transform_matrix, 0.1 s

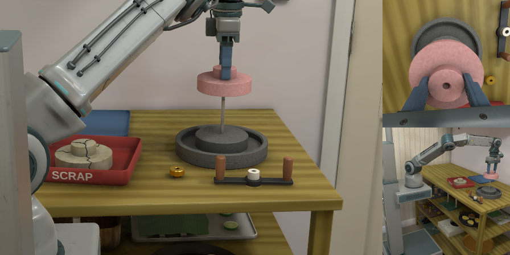R 556 -391 192, 0 0 -100, -100 8 0, 52. Base. Camera -789 -176 519, 94 -10 -32, -10 -99 2
matrix: -0.076 -0.997 0.003 0.556 -0.997 0.076 0.001 -0.391 -0.001 -0.003 -1.000 0.192; gripper: 0.052
base: 0.000 0.000 0.000

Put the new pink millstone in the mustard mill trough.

matrix: -0.076 -0.997 0.004 0.555 -0.997 0.076 0.000 -0.390 0.000 -0.004 -1.000 0.196; gripper: 0.041
base: 0.000 0.000 -0.001
